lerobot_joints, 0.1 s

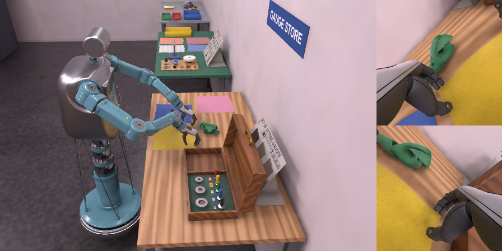R joints 60 25 -76 78 28 -62 62, 583 -130 29, 0 0 -100, 100 -1 0, 40, tips 15 20 124, 24 74 125, 6 75 125. L joints 63 21 -81 76 29 -62 65, 580 98 28, -1 0 -100, -100 1 1, 40, tips 15 -19 124, 24 -75 126, 7 -74 126. Torso joints 379. Base. Camera 470 -1682 1143, 5 84 -53, 100 -6 0
{"right_j1.pos": 60.4, "right_j2.pos": 24.9, "right_j3.pos": -75.8, "right_j4.pos": 78.1, "right_j5.pos": 28.0, "right_j6.pos": -62.0, "right_j7.pos": 62.2, "right_grip.pos": 41, "right_thumb_x.pos": 15.3, "right_thumb_y.pos": 19.8, "right_thumb_z.pos": 124.0, "right_index_x.pos": 23.8, "right_index_y.pos": 74.3, "right_index_z.pos": 125.3, "right_middle_x.pos": 6.3, "right_middle_y.pos": 74.8, "right_middle_z.pos": 124.9, "left_j1.pos": 63.4, "left_j2.pos": 21.1, "left_j3.pos": -81.0, "left_j4.pos": 76.1, "left_j5.pos": 29.2, "left_j6.pos": -61.8, "left_j7.pos": 65.4, "left_grip.pos": 42, "left_thumb_x.pos": 15.4, "left_thumb_y.pos": -19.2, "left_thumb_z.pos": 124.2, "left_index_x.pos": 23.6, "left_index_y.pos": -74.6, "left_index_z.pos": 125.6, "left_middle_x.pos": 6.7, "left_middle_y.pos": -74.1, "left_middle_z.pos": 125.6, "t1.pos": 378.6, "forward.pos": 0.0, "left.pos": 0.0, "turn_left.pos": 0.0}

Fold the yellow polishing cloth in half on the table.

{"right_j1.pos": 59.6, "right_j2.pos": 24.1, "right_j3.pos": -76.0, "right_j4.pos": 76.1, "right_j5.pos": 27.0, "right_j6.pos": -60.2, "right_j7.pos": 62.2, "right_grip.pos": 42, "right_thumb_x.pos": 15.4, "right_thumb_y.pos": 19.6, "right_thumb_z.pos": 124.0, "right_index_x.pos": 23.6, "right_index_y.pos": 74.5, "right_index_z.pos": 125.0, "right_middle_x.pos": 6.2, "right_middle_y.pos": 74.9, "right_middle_z.pos": 124.8, "left_j1.pos": 62.5, "left_j2.pos": 20.6, "left_j3.pos": -81.1, "left_j4.pos": 74.5, "left_j5.pos": 28.3, "left_j6.pos": -60.3, "left_j7.pos": 65.4, "left_grip.pos": 42, "left_thumb_x.pos": 15.3, "left_thumb_y.pos": -19.3, "left_thumb_z.pos": 125.0, "left_index_x.pos": 23.5, "left_index_y.pos": -75.0, "left_index_z.pos": 125.9, "left_middle_x.pos": 6.7, "left_middle_y.pos": -74.0, "left_middle_z.pos": 125.6, "t1.pos": 378.7, "forward.pos": 0.0, "left.pos": 0.0, "turn_left.pos": 0.0}
